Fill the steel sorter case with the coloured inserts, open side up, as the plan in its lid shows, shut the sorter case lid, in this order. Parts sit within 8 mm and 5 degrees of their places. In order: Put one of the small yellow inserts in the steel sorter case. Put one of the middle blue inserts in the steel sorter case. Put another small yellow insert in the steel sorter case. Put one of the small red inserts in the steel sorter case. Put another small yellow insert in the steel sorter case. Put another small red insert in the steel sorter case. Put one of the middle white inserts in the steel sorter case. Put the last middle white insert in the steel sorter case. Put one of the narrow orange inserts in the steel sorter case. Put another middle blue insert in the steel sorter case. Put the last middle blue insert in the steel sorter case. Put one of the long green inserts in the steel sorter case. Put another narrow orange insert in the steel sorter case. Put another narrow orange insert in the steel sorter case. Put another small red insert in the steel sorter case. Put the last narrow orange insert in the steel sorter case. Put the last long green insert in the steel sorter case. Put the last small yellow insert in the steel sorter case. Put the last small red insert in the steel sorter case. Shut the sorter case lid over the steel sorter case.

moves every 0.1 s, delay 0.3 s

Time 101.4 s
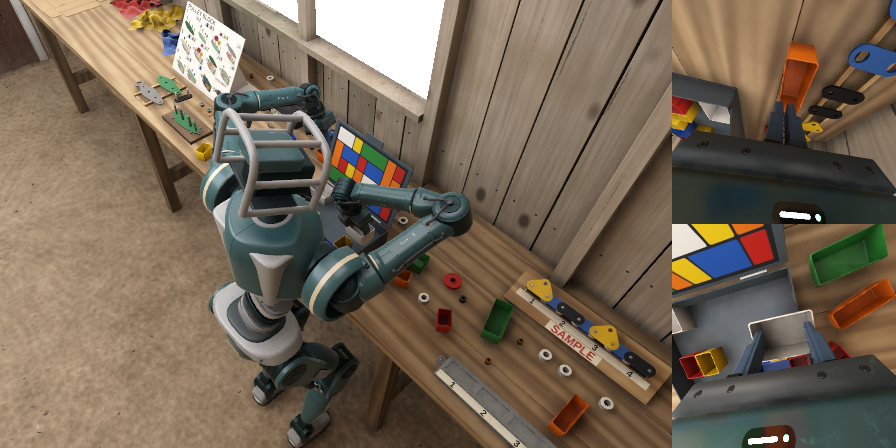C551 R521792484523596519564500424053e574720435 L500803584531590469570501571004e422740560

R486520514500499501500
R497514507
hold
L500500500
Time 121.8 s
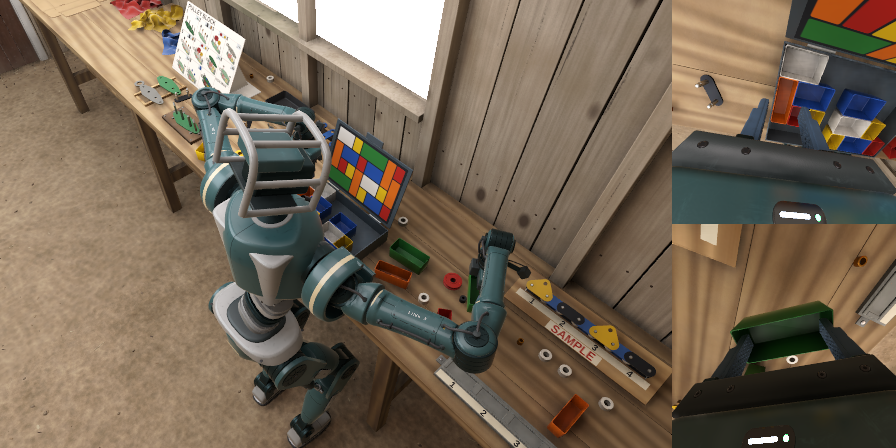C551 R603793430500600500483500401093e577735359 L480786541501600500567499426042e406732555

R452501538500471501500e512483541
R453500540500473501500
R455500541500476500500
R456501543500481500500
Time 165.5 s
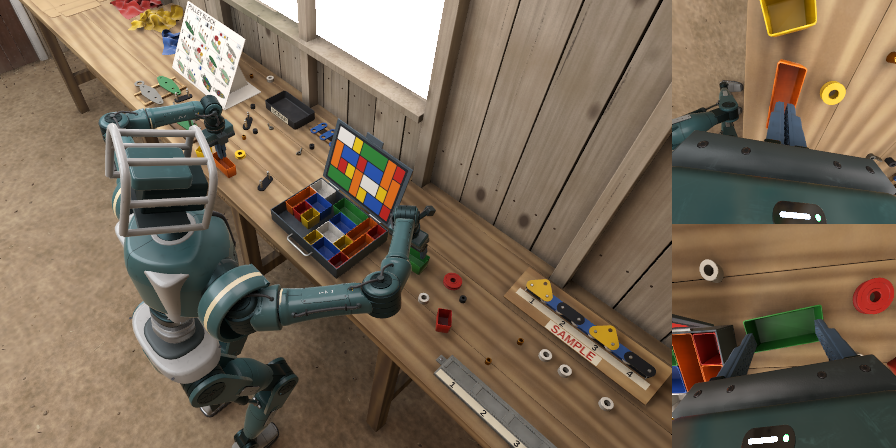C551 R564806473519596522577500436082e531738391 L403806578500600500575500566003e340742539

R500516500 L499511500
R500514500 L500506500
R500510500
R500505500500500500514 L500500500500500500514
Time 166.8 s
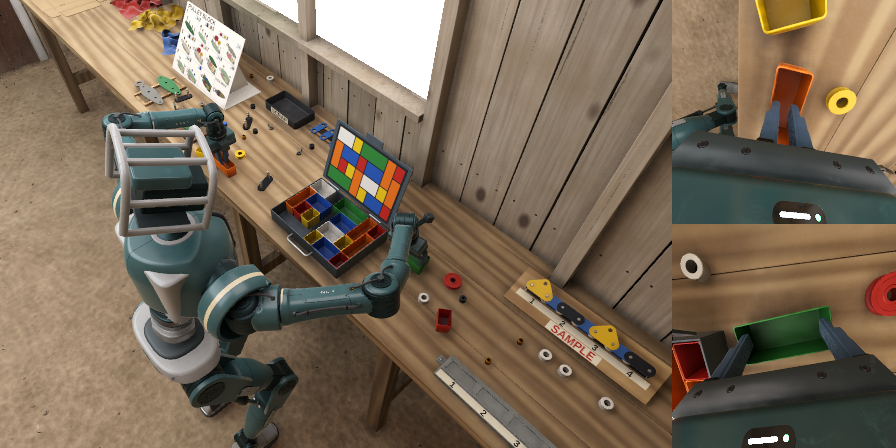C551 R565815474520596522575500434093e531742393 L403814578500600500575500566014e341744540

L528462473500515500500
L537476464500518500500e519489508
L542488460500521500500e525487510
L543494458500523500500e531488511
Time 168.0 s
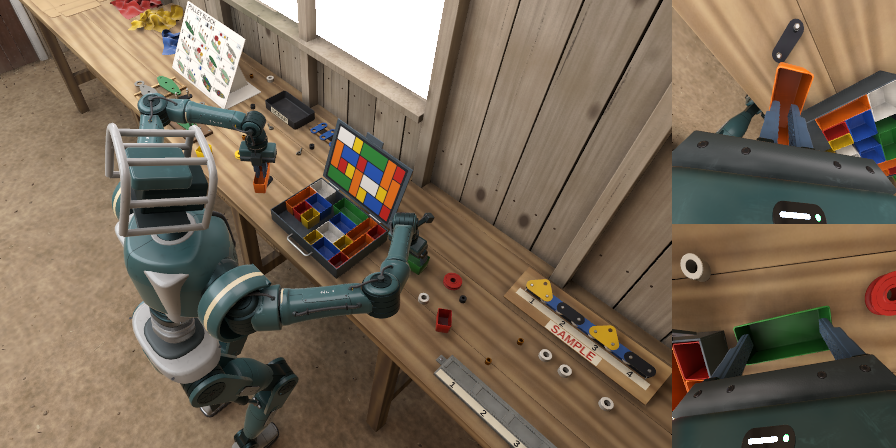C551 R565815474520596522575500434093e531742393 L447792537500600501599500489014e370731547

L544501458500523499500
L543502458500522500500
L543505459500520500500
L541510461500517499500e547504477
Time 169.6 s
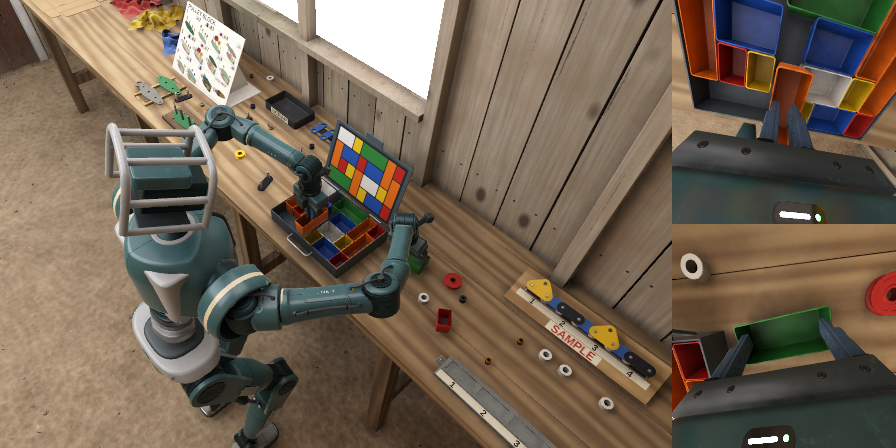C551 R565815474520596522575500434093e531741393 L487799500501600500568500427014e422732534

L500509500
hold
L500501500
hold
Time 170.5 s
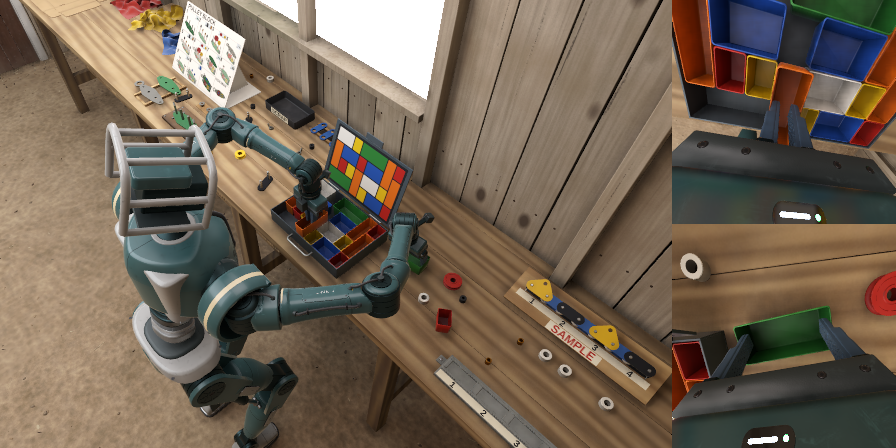C551 R565815474520596522575500434093e531741393 L487804501501600500567500426014e422735535

L499513500
L500509500
hold
L500501500
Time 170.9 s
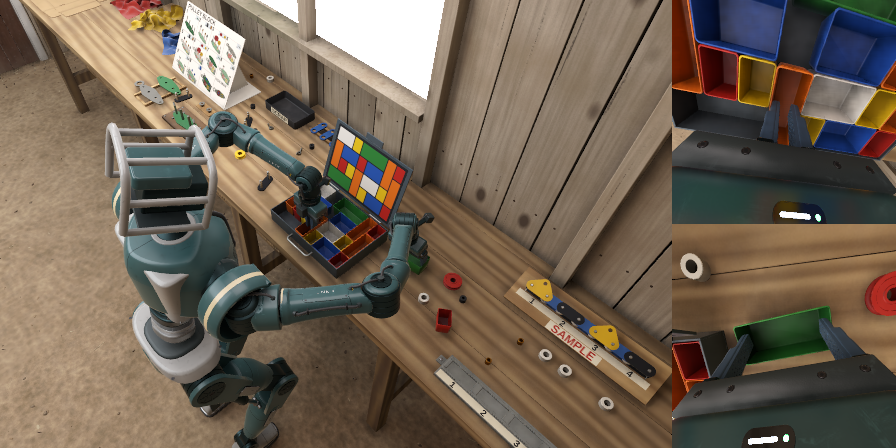C551 R565815474520596522575500434093e531741393 L487812501500600500567500426014e422739535

L500501500500500500493
hold
hold
hold
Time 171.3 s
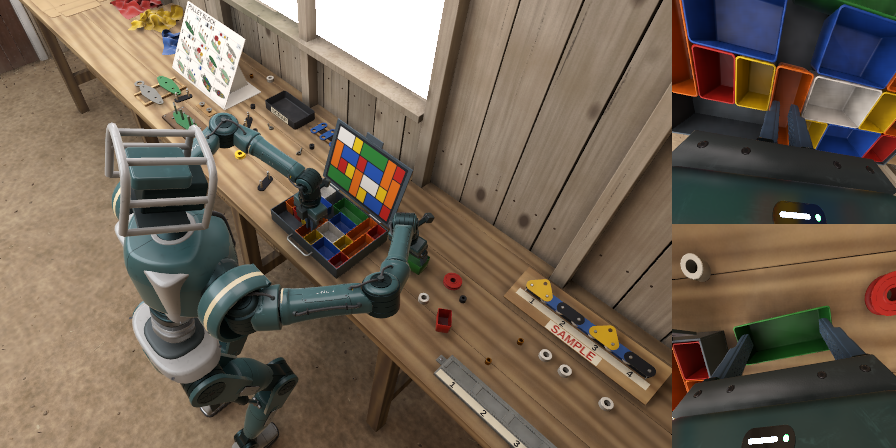C551 R565815474520596522575500434093e531741393 L487813501501600500567500426014e422740535

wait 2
R498490498 L500487500
R494477495 L497474503
R485461495 L485467514500498500500
R474455497500501500500e498476487 L471468528500497500500
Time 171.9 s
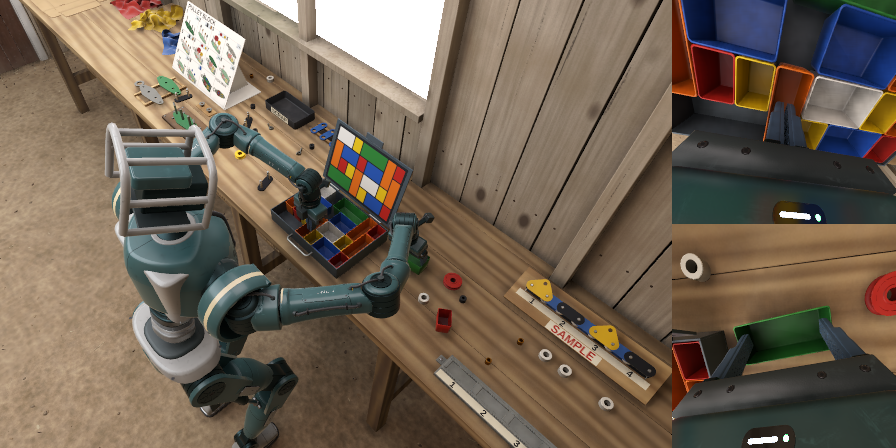C551 R565815474520596522575500434093e531741393 L487813501501600500567500426003e422740535

R460461505e497477495 L460476538500496500500
R450475513500501500500e496482506 L455489542500495501500e447492521
R446486520500502500500e496486517 L454496544500495501500e444497517
R445493523500502500500e496488525 L453499544500495500500e442500512
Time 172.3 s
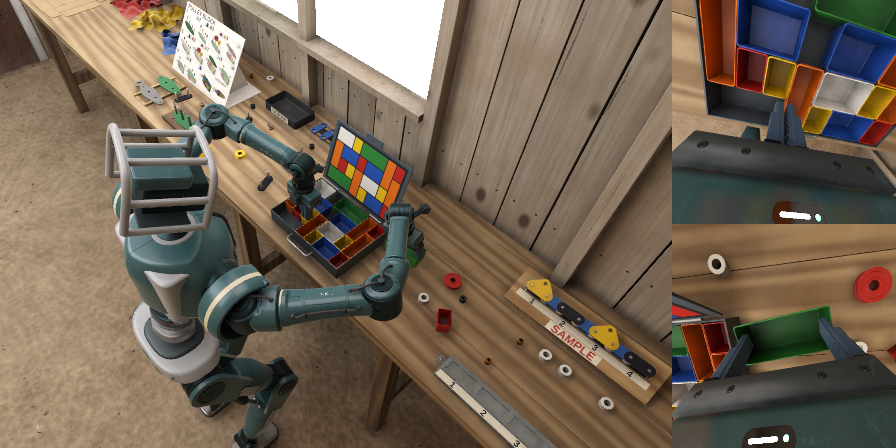C551 R558800472520595522575500434093e531734388 L480800507501600500569500428003e413733539

R444498524500502500500 L453500544500494501500
R444499525500502500500 L453500545500494501500
R445500525500502500500 L454501544500494500500
R445501525500502500500 L454500544500493500500
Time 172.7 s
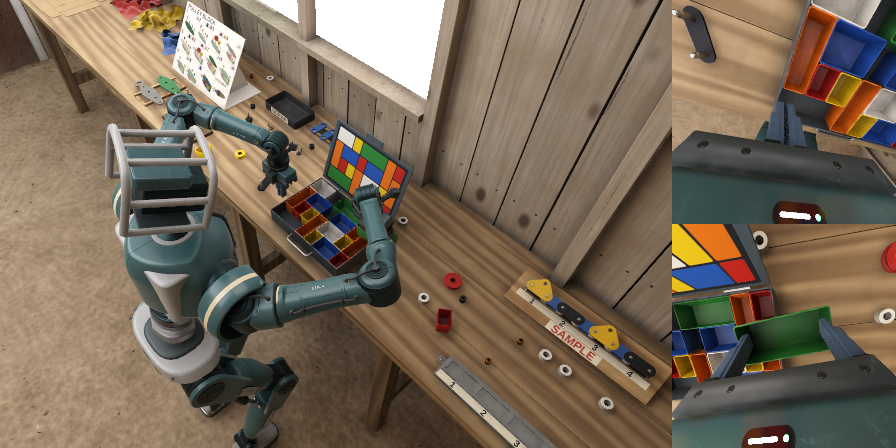C551 R535792480520595522573500432093e529727394 L459797526501600500574499433003e388732547

R445500525500502501500 L454500544500493501500
R445500524500502501500e479493542 L454500545500493501500
R445501524501502500500 L454500544501493501500
R445502525501502500500 L453500544501494500500
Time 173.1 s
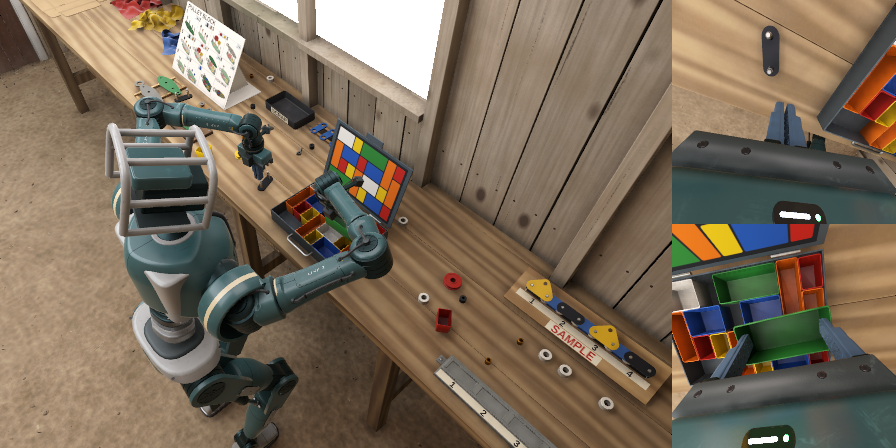C551 R510792491522595521571499430093e525724411 L438797545501600500581499441003e363735547

R445506525500502500500 L454500545500494500500e473504488
R449510523 L454500544500494501500
R464515516 L454500544501494501500
R481516508 L454503544501494500500
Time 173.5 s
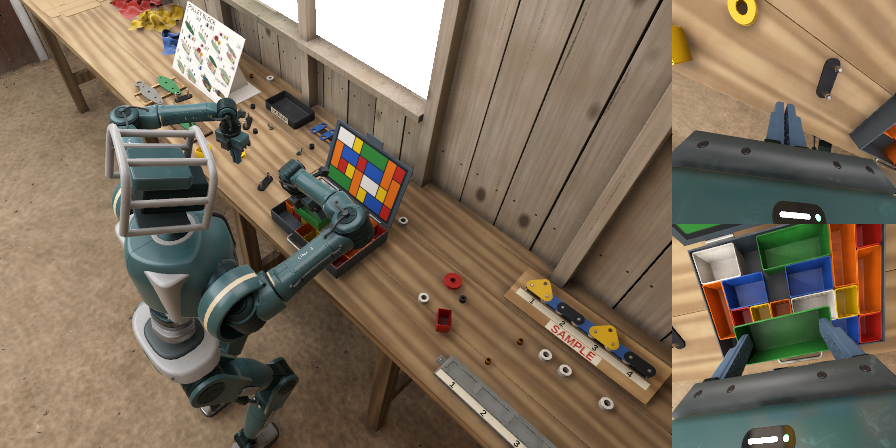C551 R485792502522595520569500427093e514722430 L417797565501600500586499449003e346740542

R493511503501501501500 L455507543500495500500
L458512541500496501500
R500500500500500500500 L471518529501497501500
L485520516
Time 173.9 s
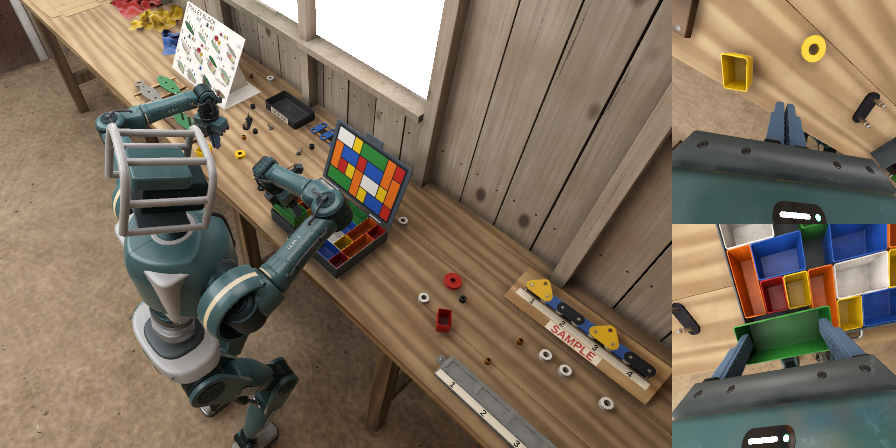C551 R468798509522596519568499426093e503726443 L396798584501600500591499458003e338742538

L495513507
hold
hold
hold
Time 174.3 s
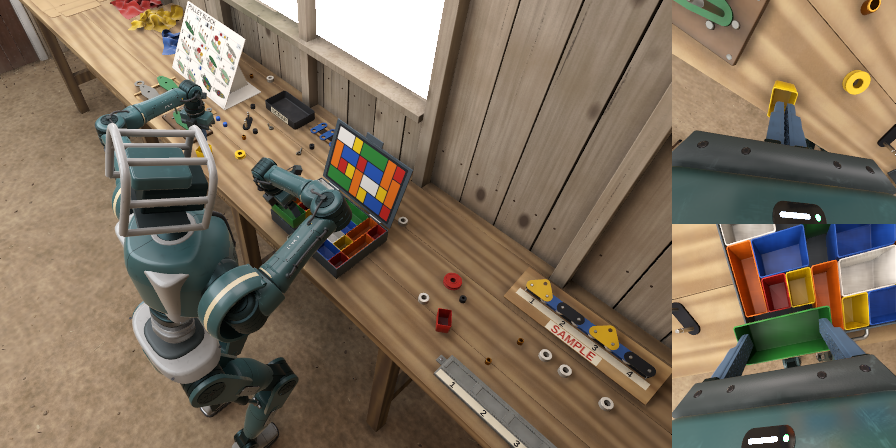C551 R468799509522596520567500426093e503726443 L382805597500600500592500462003e338743538

R502502503 L499502494
R503504505500501500500 L498504490500501500500
R501506503 L499508493
R500508501 L500513498
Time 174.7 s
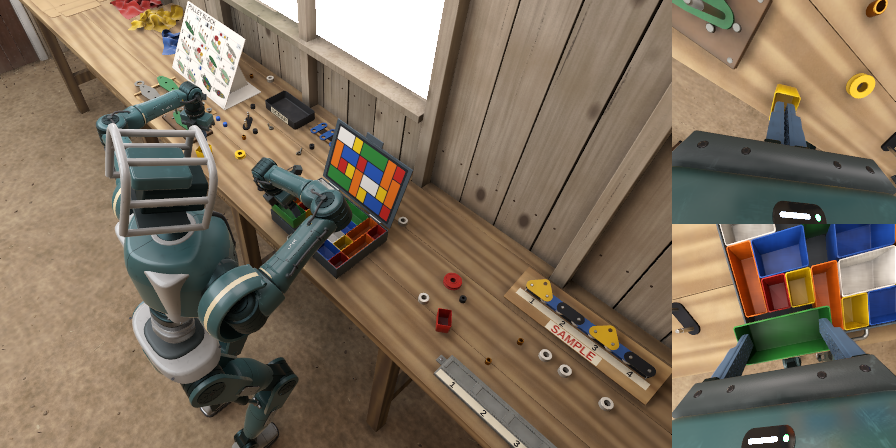C551 R468799509522596520567500426093e503726443 L382806598500600500592500462003e338743538

R500509500 L500515500
R500508500 L500514500
L500510500
R500501500 L500506500500500499514
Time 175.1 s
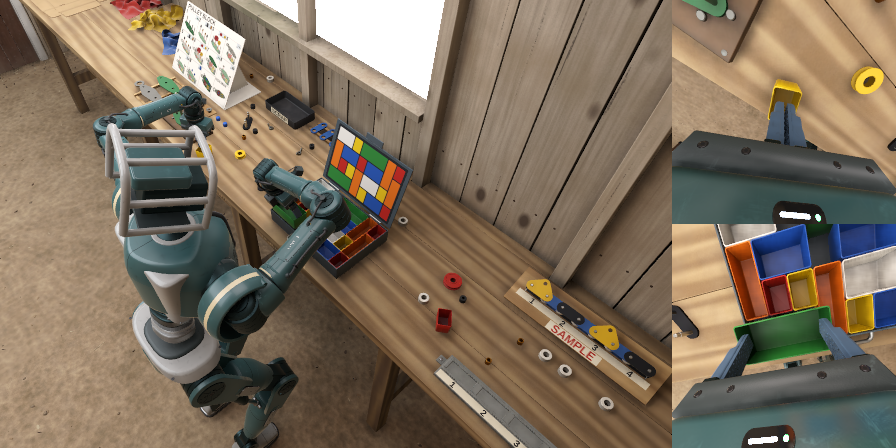C551 R469802510522596519567500425093e502728444 L381809595500600500592500461003e336744537

hold
L500500500500500500500
hold
hold
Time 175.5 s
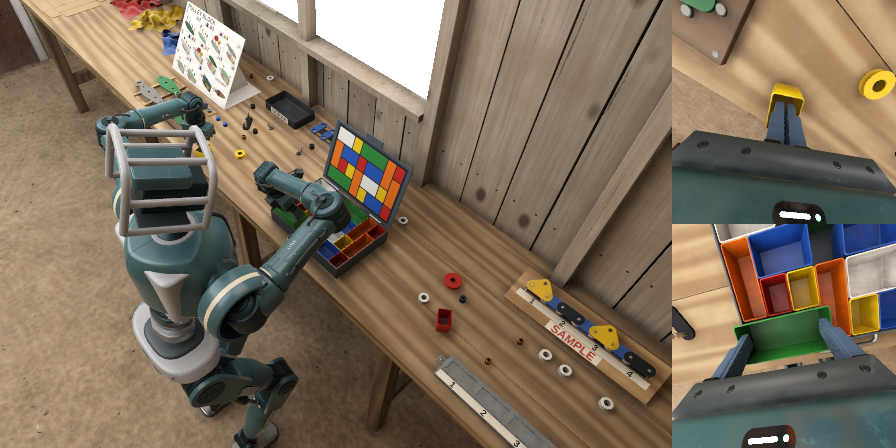C551 R469804510522596520567500425093e502729444 L382814595500600500592500461004e336745537

hold
R500508500
R500516500
R500518500
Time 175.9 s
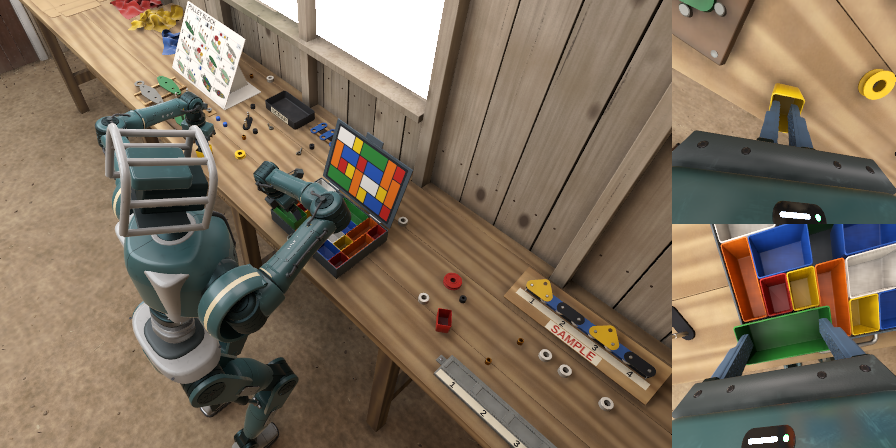C551 R469804510522596520567500425093e502729444 L382814595500600500592500461014e337745537

R500516500
R499512500
R500508500
R500504500
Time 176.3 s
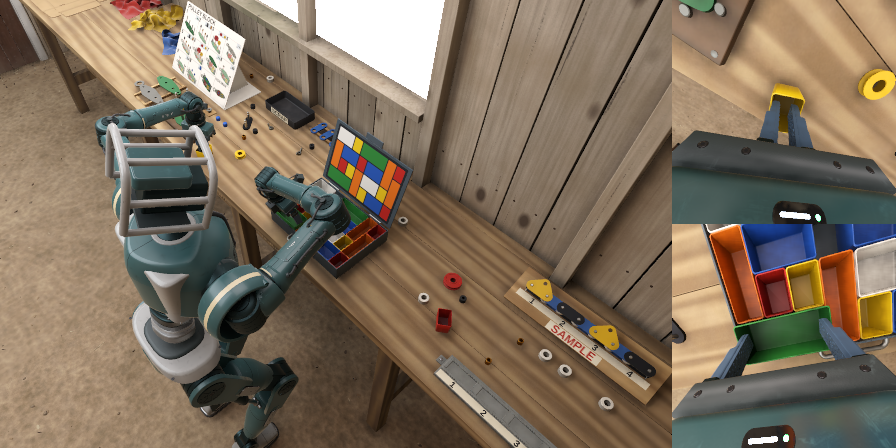C551 R469810510522596519567500425093e502732445 L382814595500600500592500461014e337745537

hold
R500500500500500500490
hold
hold
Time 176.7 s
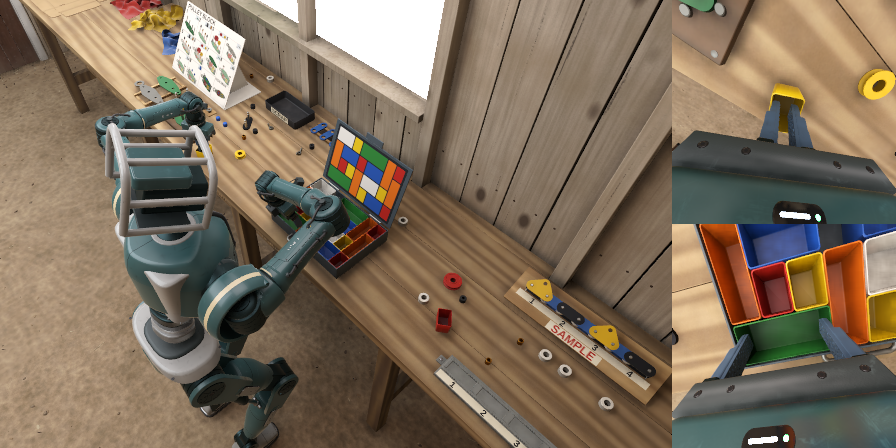C551 R469813510522595520567500426093e502734446 L382814595500600500592500461014e337745537

hold
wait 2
R500489500 L500487500
R502476498500501500500 L501473499
R515468487499506501500 L512460494500501500500
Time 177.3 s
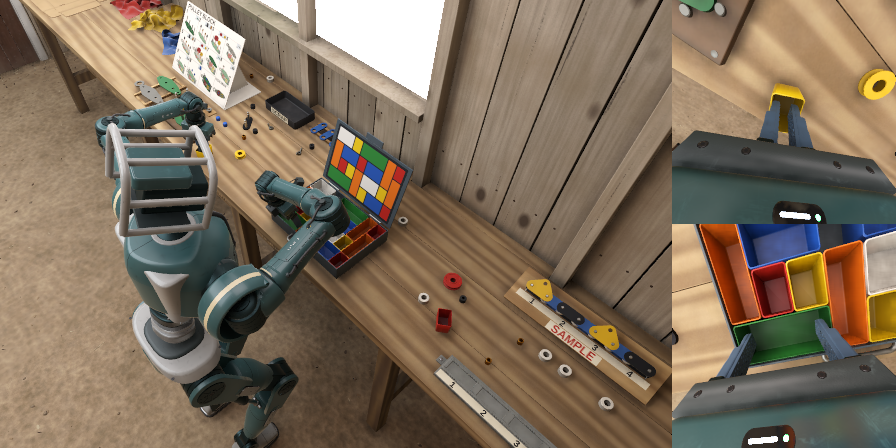C551 R469813510522595520567500426083e502734446 L382814595500600500592500461014e337745537

R530468475499513501460 L525454487500503500500
R541478466499519502460 L540463479500504501500e512489506
R546489461499524503460 L550478473500504501500e518488509
R548496460499527503460 L555490471500505500500
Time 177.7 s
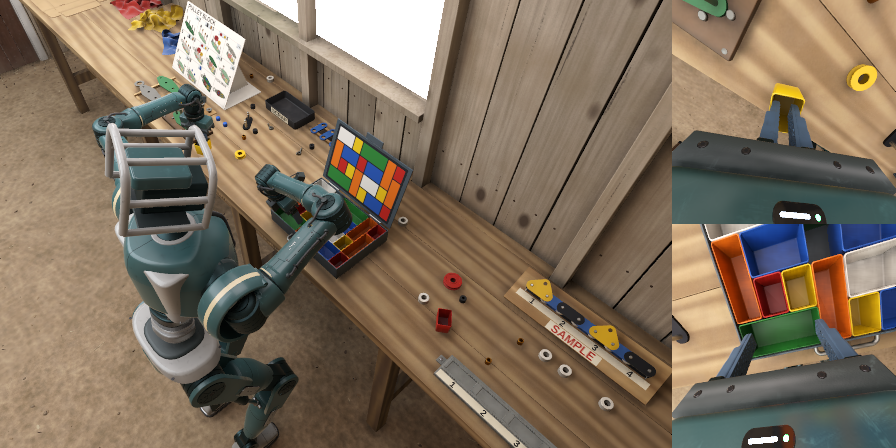C551 R471805508523596518564500423083e505729442 L384804594500600500592500460014e336744537

R548499459498529503460e523495460 L556496470500506500500
R547500459499531503460 L557499470499506500500
R546500459499532504462 L557500470499506499500
R546500460500533504500 L557501470500506499500
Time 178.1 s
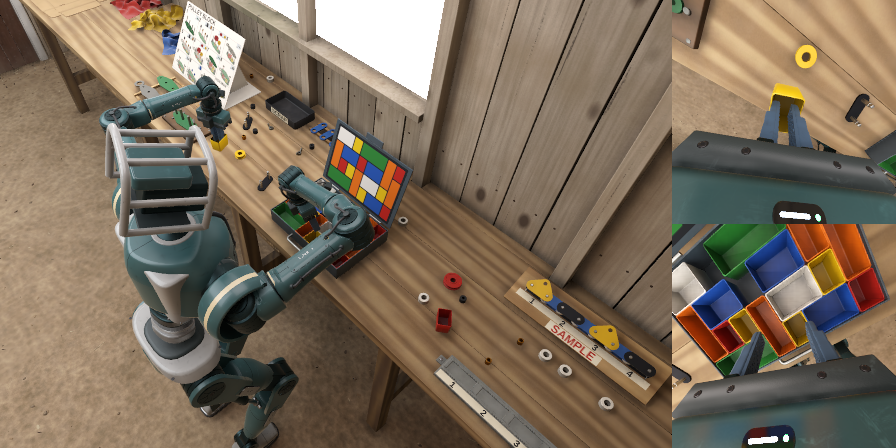C551 R491798492523597509533501406054e517724426 L404792583500600501589500454014e343739540

R545500461501533504500 L557500470500506500500e544490509
R544500462501533504500 L557500470500506500500e547489506
R544501463501533503500 L556500471500506499500
R544500464502533503500 L556500471500507499500
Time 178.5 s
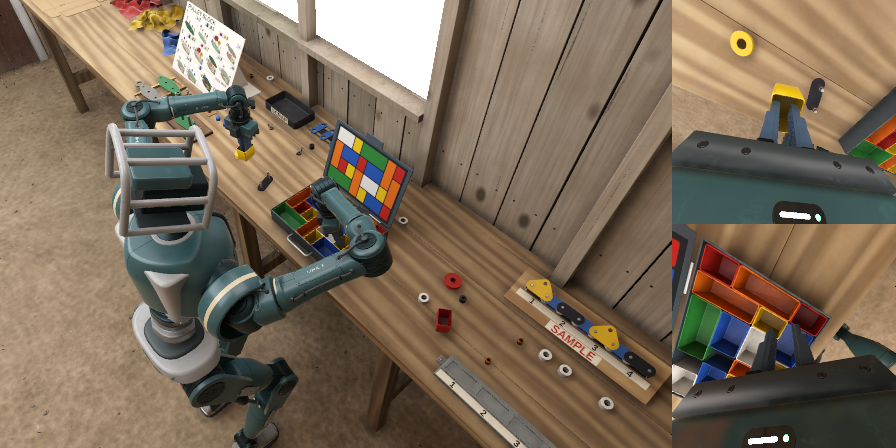C551 R512798474519598497485500401018e526724407 L430792570500600500584500446014e359736546

R543499464502533503500e502504463 L557500470500507500500
R544500463503533502500e500503465 L557500470500506500500
R546500463503533502500e499506467 L557500470500506499500
R547500462503533502500e498508471 L557500470500505499500
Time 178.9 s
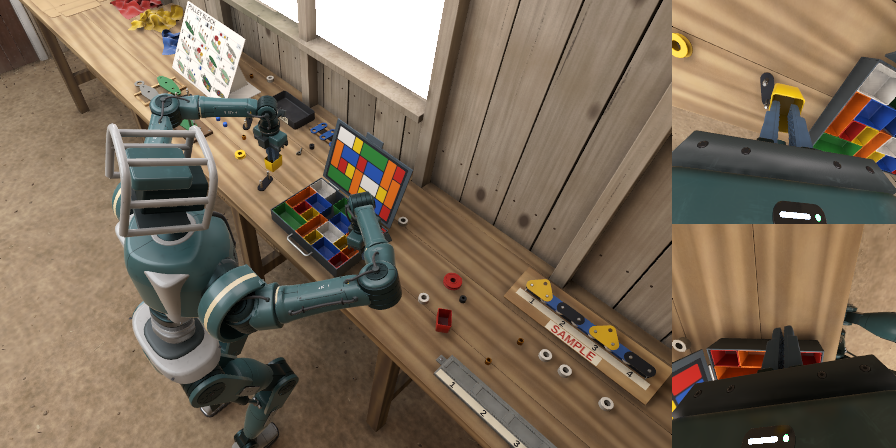C551 R532798457510599492438500422003e529727388 L455792557500600500578500438014e382732548

R547501462503532501500e497508474 L557502470500505500500
R547501463504529500500e497507478 L557505471500505500500
R547503463503527500500e497505484 L553509472500504499500
R547508463503525500500 L538515480500503499500
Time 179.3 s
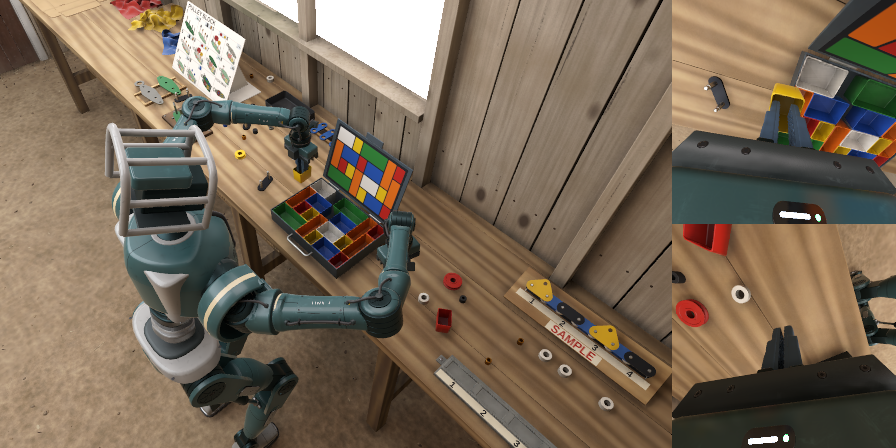C551 R552798440502600493407499462003e529730373 L481792544500600500573500431014e407732542

R543512466503522500500 L521518490500502499500
R530517476502516499500 L509512497
R515519489500509499500
R505512497
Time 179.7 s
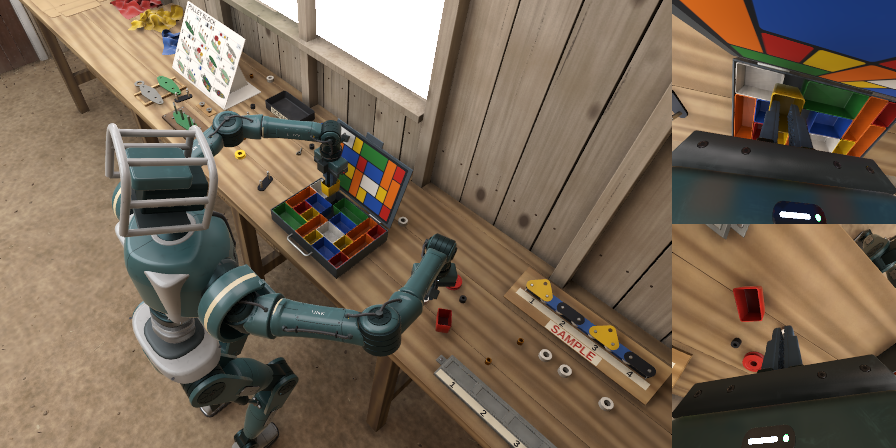C551 R573800424499600498400499505003e528733366 L503796532500600500568500427014e429736529

R501504500
hold
hold
R502501499501499500500 L500504500
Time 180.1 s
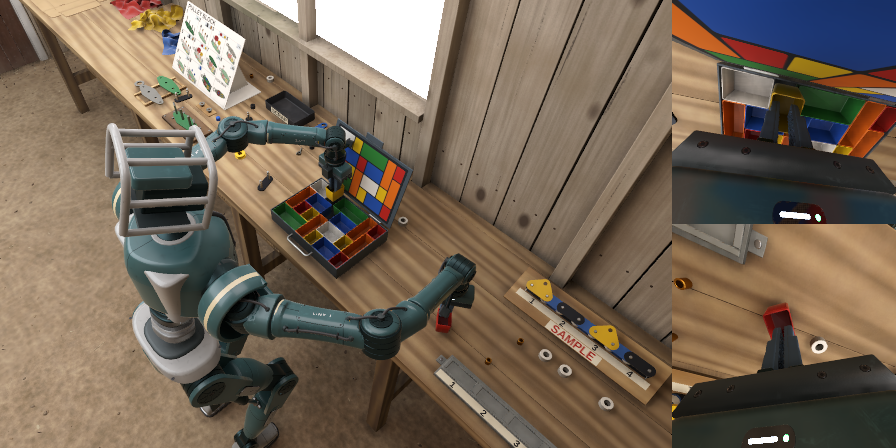C551 R582807417500600500402500521003e529737366 L505799531500600500568500427014e431738528

R504504498501498500500 L500509500
R503509499 L500512500
R501513501 L500511500
R500515500 L500506500
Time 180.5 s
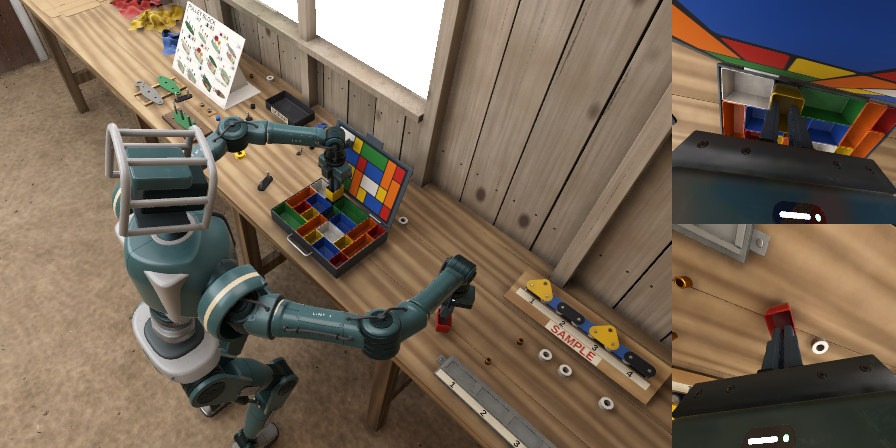C551 R583807416500600500402500520003e529737366 L505800532500600500568500427014e431738528

R500514500 L500502500
R500510500
R500505500500500500513
R500502500
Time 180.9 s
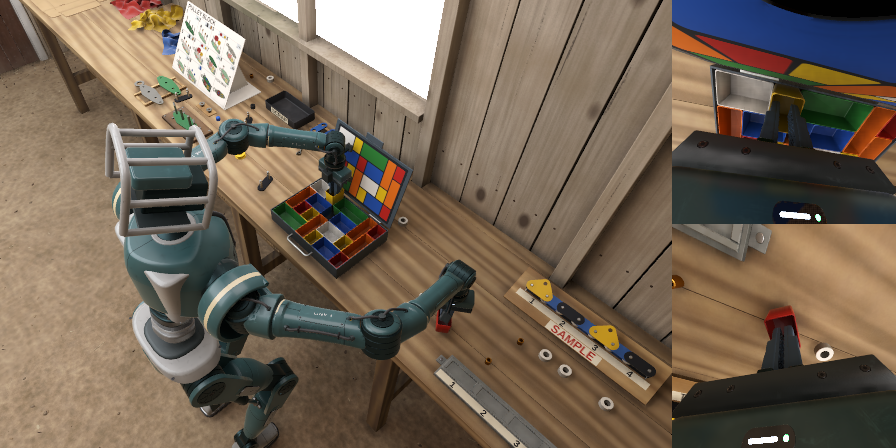C551 R583813416500600500402500519003e529739367 L505804532500600500568500427014e431740528

hold
hold
hold
hold
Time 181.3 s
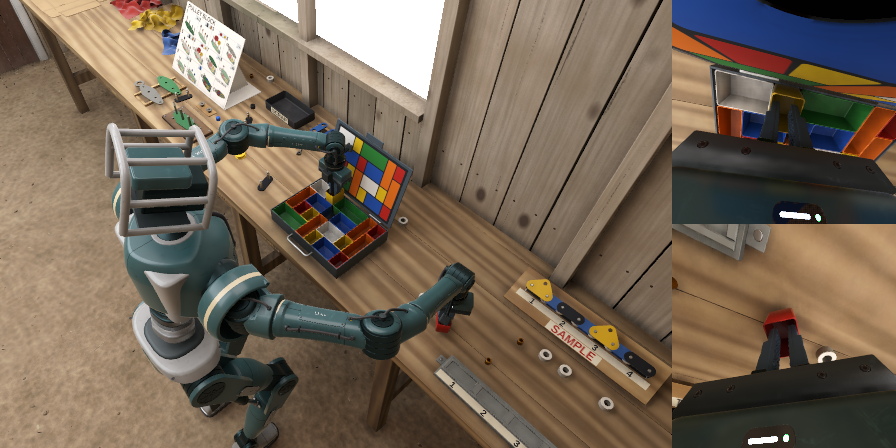C551 R583815416500600500402500519013e529740368 L505804532500600500568500427014e431740528

L500508500
L500515500
L500518500
L500516500
L500513500500501500500
L500508500
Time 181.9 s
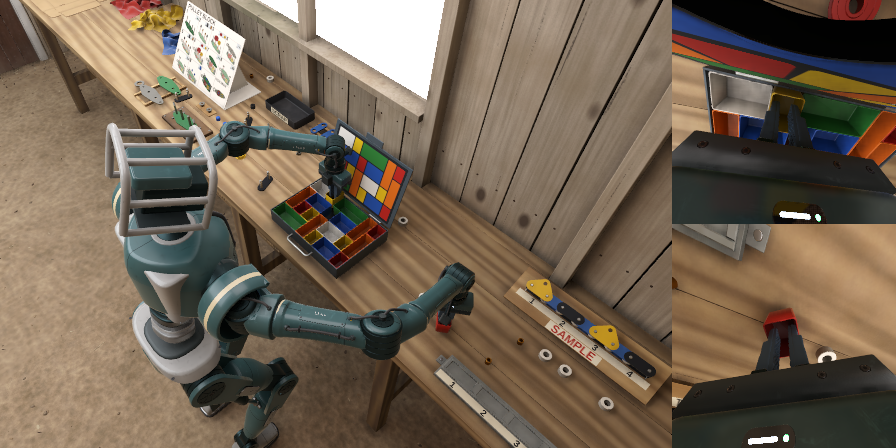C551 R583815416500600500402500519013e529740368 L505808532500600500568500427014e431742528

L500504500
hold
L500501500500500500493
hold
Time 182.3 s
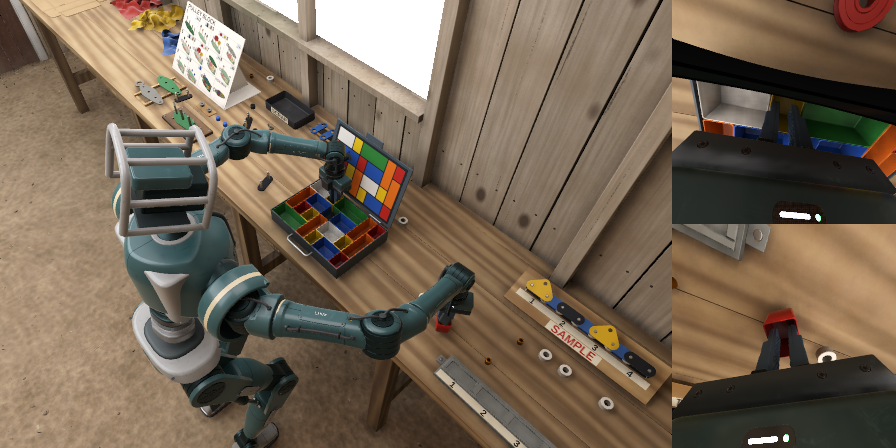C551 R583815416500600500402500519013e529740368 L505813532500600500567500426014e432745527

hold
hold
hold
hold
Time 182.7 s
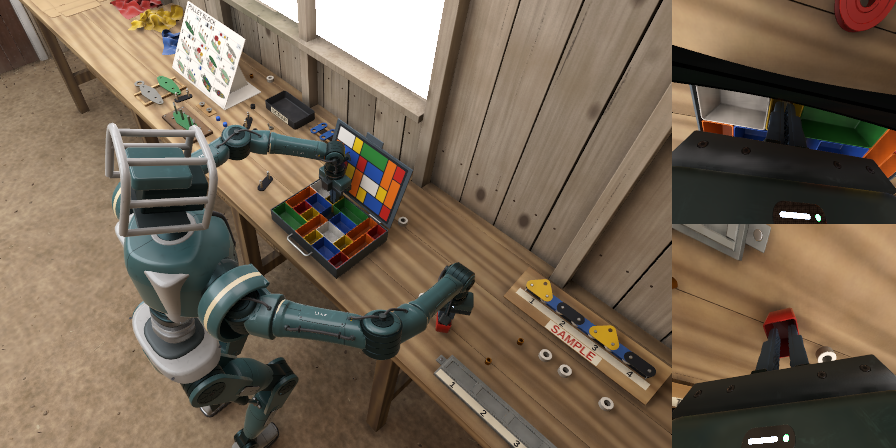C551 R583815416500600500402500519013e529740368 L505813532500600500567500426003e432745527

R500488500 L500486500
R499474501500498500500 L497472501
R492460509500492500500 L483461502
R483454519500485500500 L466457503
R473462532499477500500e499481507 L451464505
R465476542499472500500 L441474505e444478529
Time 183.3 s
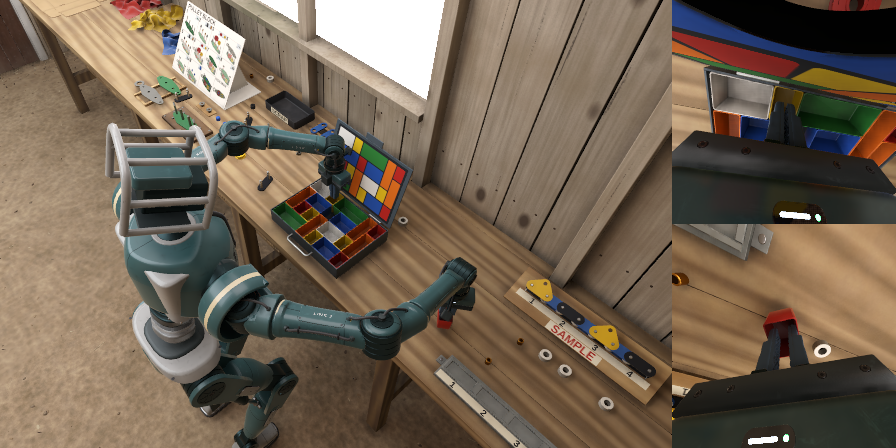C551 R583807417500600500401500516013e529738367 L504805532500600500567500426003e431742528

R461488547500468500500 L436482506
R461495546500467500500 L435487506
R462499545500466500500 L434489505
R463500545500465501500 L434489505
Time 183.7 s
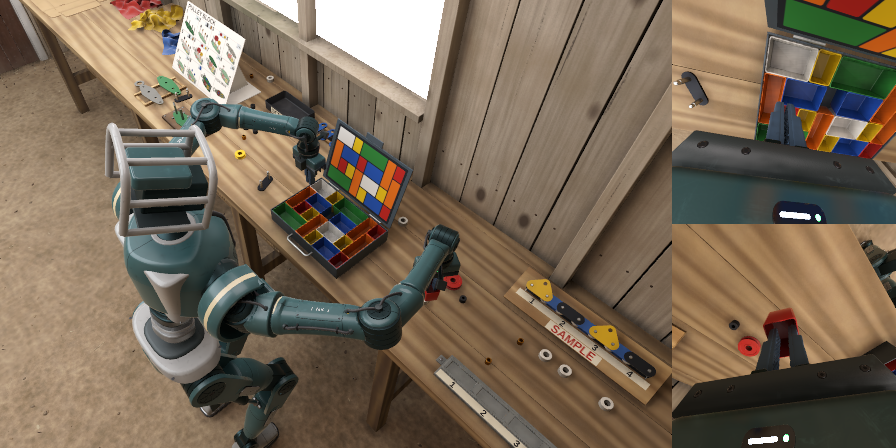C551 R570793432500600500402500479013e528731369 L482791533501600500567499426003e410731540

R465500542500466501500 L435490506
R465501541500466500500e500496532 L435490506500501502500
R466500541500466500500e498495533 L435489506
R466500542500466500500e497498536 L436489505
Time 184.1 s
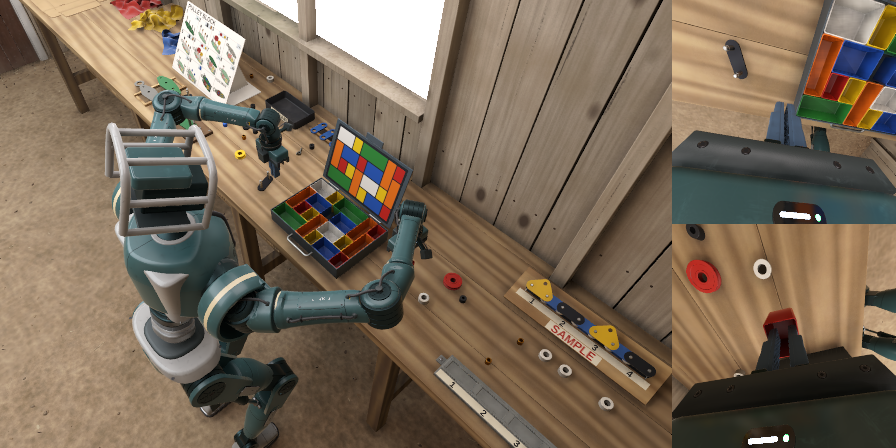C551 R553792452500600499426500432013e530729380 L453786536501600500567499426003e382729547

R466500542500466500500e495499537 L449492504
R465500542500465501500 L465494503
R465500543500466501500 L482497502
R464500544500466500500
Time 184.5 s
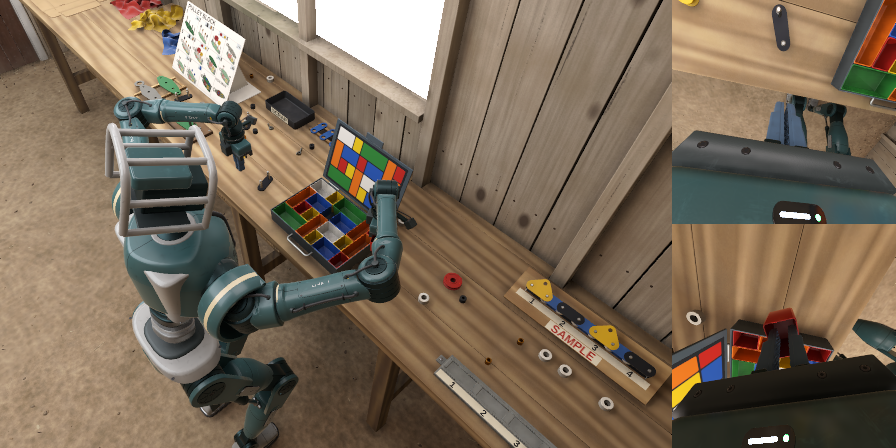C551 R537792471501600499470499404013e529728395 L425781538501600500567500425003e354733544

R462501546501466500500
R461502548501468500500
R461506548500470500500
R462510545500473500500
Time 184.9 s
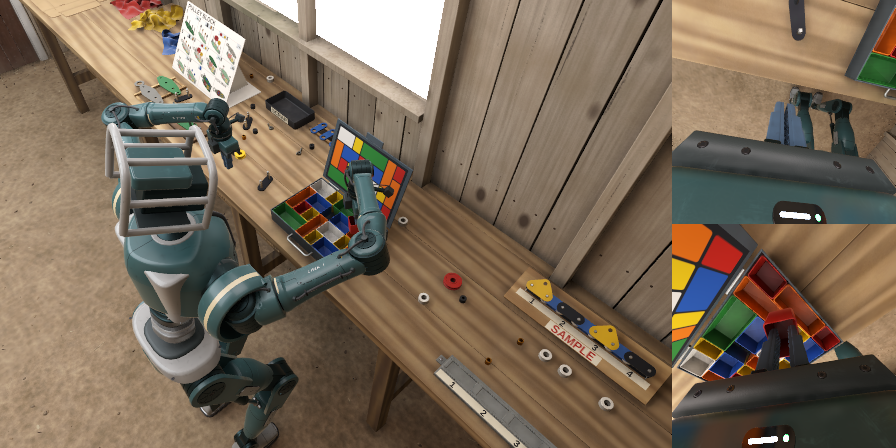C551 R521792490500600499523499403013e525729414 L419780538500600500566500425003e345736541

R473515532500481500500
R486517518500490500500
R495511507501496500500
L500500500
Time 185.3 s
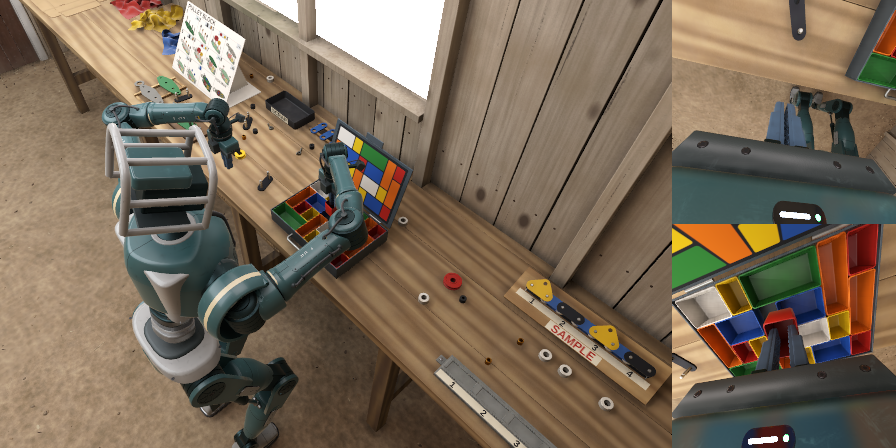C551 R504796511500600500562499422013e513733434 L419780538500600500566500425003e345736541

hold
hold
hold
hold
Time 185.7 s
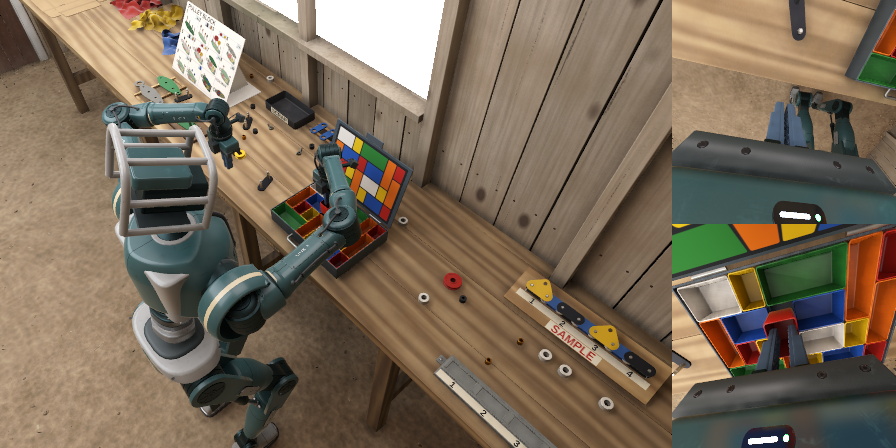C551 R502800513500600500567500426013e510736439 L419780538500600500566500425003e345736541

R501500500
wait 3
R500502501
R500504502
R500507502
R500508501
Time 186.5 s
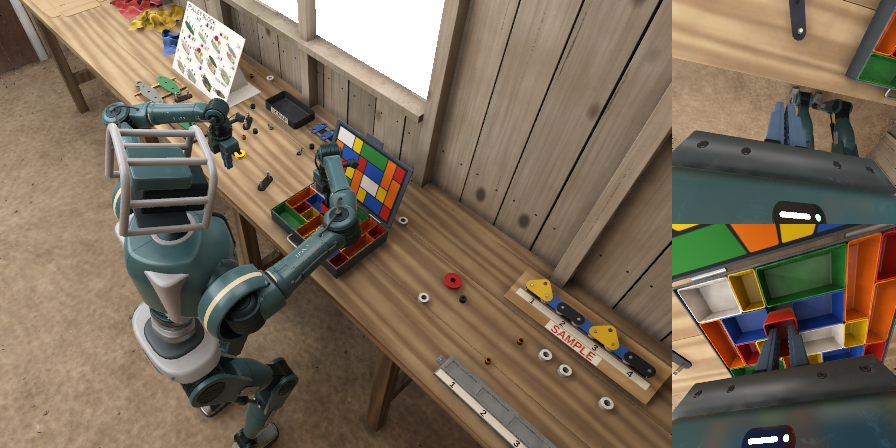C551 R502800513500600500567500426013e510736439 L419780538500600500566500425003e345736541

R500508500
R500508500
R500506500
R500502500
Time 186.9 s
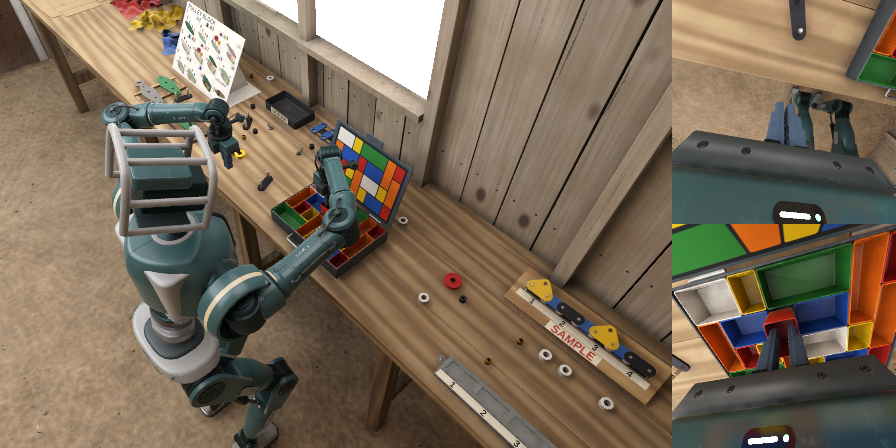C551 R502802514500600500567500426013e509738440 L419780538500600500566500425003e345736541

hold
hold
R500507500
R500515500
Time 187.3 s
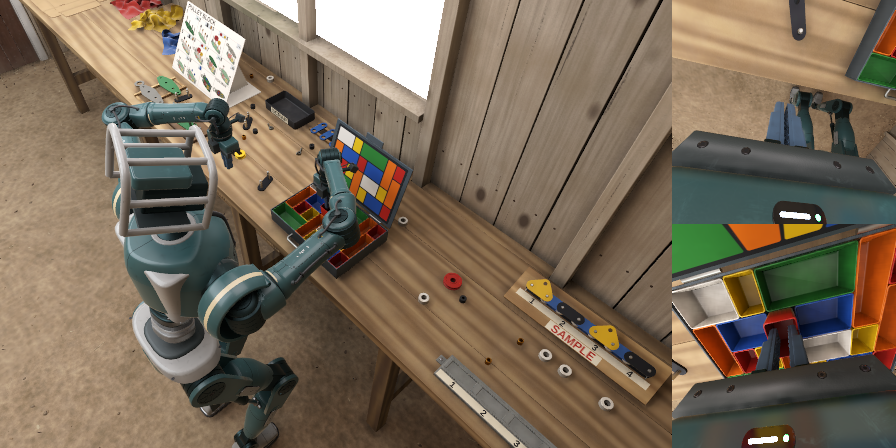C551 R502805514500600500567500426013e509739440 L419780538500600500566500425003e345736541

R500518500
R500517500e498505503
R500513500
R500508500
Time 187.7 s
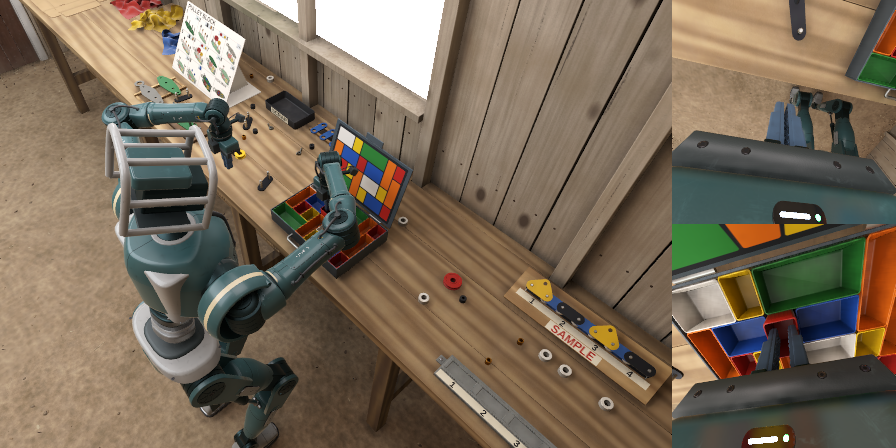C551 R502809514500600500567500425013e509741440 L419780538500600500566500425003e345736541

hold
R500501500
R500500500500500500493
hold
